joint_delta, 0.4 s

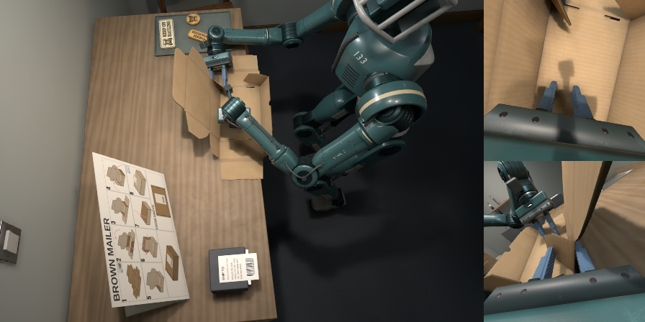R joints 35 12 -8 65 93 -90 116, 541 -84 899, 0 98 -20, 96 -6 -29, 38. L joints 49 18 -43 88 62 -99 134, 493 54 877, -2 -36 -93, -100 7 -1, 30. Torso joints 373. Base. Camera 517 760 2083, -3 -41 -91, -100 8 0

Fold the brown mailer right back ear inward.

R503534502514501469514511 L490499492495492510494501 T499 B500500500
